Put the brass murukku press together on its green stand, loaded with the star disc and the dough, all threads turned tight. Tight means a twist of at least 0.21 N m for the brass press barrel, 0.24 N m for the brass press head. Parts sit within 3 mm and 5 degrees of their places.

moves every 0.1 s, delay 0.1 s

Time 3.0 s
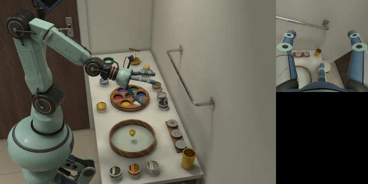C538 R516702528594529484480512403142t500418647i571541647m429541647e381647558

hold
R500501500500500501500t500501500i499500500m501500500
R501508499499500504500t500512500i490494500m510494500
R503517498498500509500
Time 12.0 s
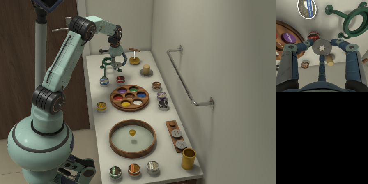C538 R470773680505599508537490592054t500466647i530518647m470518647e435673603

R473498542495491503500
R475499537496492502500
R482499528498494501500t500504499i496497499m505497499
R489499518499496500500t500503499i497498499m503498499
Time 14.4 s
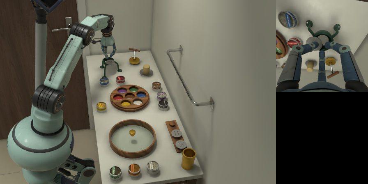C538 R455772702500600500521500598031t500476647i520511647m480511647e430690621

R503501496500503500500t500491500
R503501495500504500500
R503501495500504500500
R503501495500503500500
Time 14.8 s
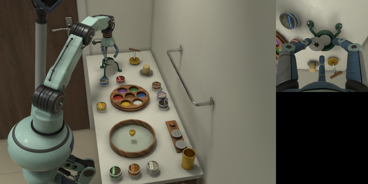C538 R456772700500600500526500597065t500459647i535520646m465520646e430688620

R503502495500503500500
R503501495500504500500
R503501495500504500500
R502501495500503500500
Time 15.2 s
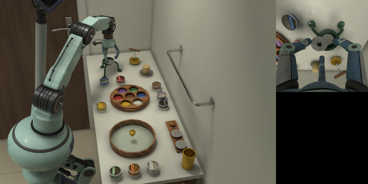C538 R457773698500600500531500595066t500459647i535520646m464520646e431687618

R502501496500502500500
R501501497500502501500
hold
hold
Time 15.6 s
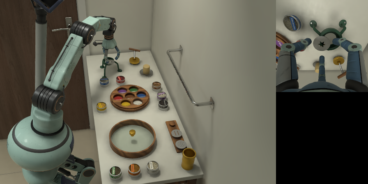C538 R458773696500600500535500594066t500459647i535520646m464520646e432686617

R500500500
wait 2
R501506500
R501512501
R501513501
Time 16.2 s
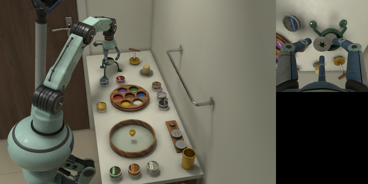C538 R458775696499600500535500594066t500459647i535520646m464520646e432686617

R500511500
R500507499
hold
hold
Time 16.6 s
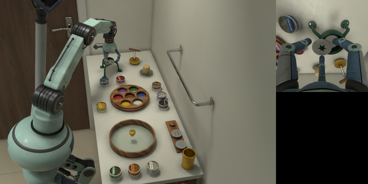C538 R459779696499600500535500594066t500459647i535520646m464520646e432688618

hold
Rt500506500i496498500m504498500
hold
Rt500506500i496498500m504498500
Rt500506500i496498500m504498500
Rt500506500i496498500m504498500
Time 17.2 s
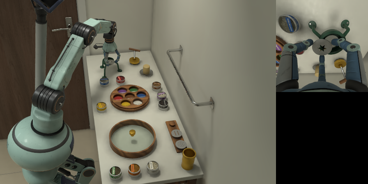C538 R459779696499600500535500594057t500465647i532519646m468519646e432688618

Rt500502499i499499500m501499500
Rt500503499i496497499m504497499
hold
hold
Rt500504499
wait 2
R500492500
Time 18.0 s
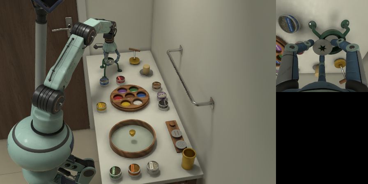C538 R459779696499600500535500594054t500467647i531518647m469518647e432688618

R499486502
R495487508
R492492514
R491497515
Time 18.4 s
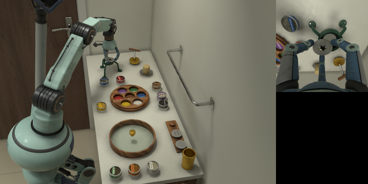C538 R458775697499600500535500594054t500467647i531518647m469518647e432687618

R493500512
R496500507
hold
hold
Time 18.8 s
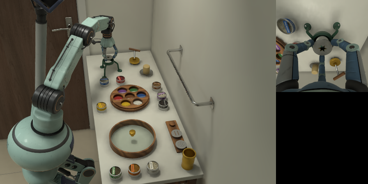C538 R455774702499600500535501594054t500467647i531518647m469518647e430691622

hold
R500503499
R500507499
R500508499
R500506500
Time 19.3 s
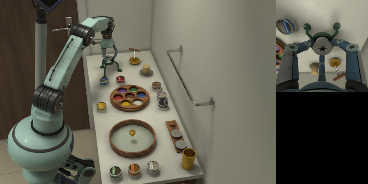C538 R455776702499600500535500594054t500467647i531518647m469518647e430692622

R500503500
hold
hold
Rt500502499i498499499m502499499
R500501500500501500500t500499500i499500500m500499500
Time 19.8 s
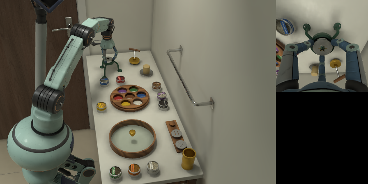C538 R455777702500600500535500594054t500467647i531518647m469518646e430692622

Rt500498500i502501500m498501500
Rt500496500i504502500m496502500
Rt500496500i505503500m495503500
hold
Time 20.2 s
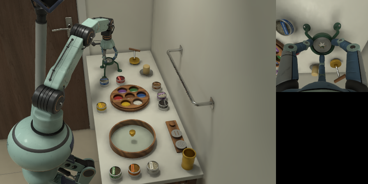C538 R455777702500600500536500593059t500464647i533519646m467519646e430692622

Ri501501500
Rt500498500m500500501
R500498500m501499500
R502492500501499499500
R505486500503497498500i499499500
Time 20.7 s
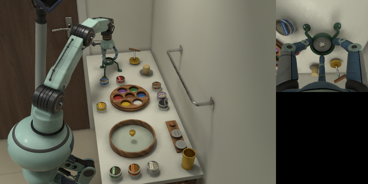C538 R455777702500600500536500593065t500460647i535521646m465520647e430691621

R516486498508495496500
R528490497512493494500
R533496497513492493500
R532501498513491492500
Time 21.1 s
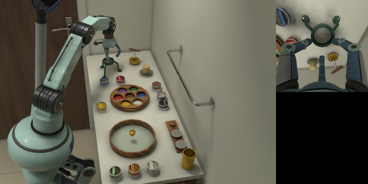C538 R462772702505599511529488595064t500460647i535520646m465520646e432685616

R531503498512491490500
R532504497511490489500
R535504497507488489500
R540505498503487490500
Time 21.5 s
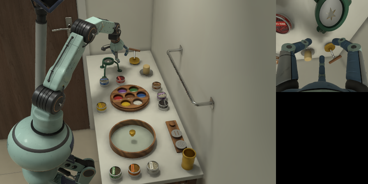C538 R476773701515594530512468594064t500460647i534520646m465520646e436679609

R545506499500486491500
R547506498497485491500
R549505498495485491500
R550507498494485492500
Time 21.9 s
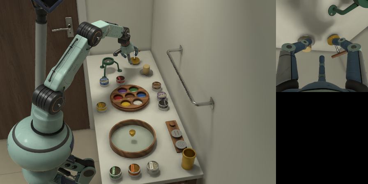C538 R495775701521591534488468594064t500460647i534520646m465520646e443684609

R547510499495487493500
R541512499496489493500
R528513499497492495500
R514513500499495497500
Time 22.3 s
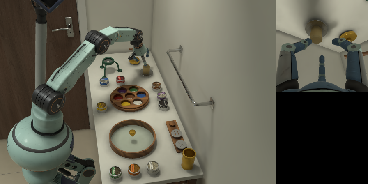C538 R515779700524592532466478591064t500460647i534520646m465520646e451698612

R505509500
R501502500
hold
hold
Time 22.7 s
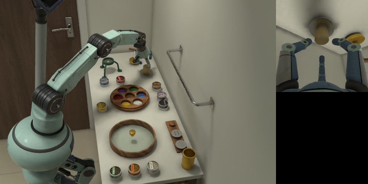C538 R519782700525591532461479590064t500460647i534520646m465520646e453702613

R499507499
R499515497t500506500i496498500m504498500
R499521498
R500523499i496498500m504498500
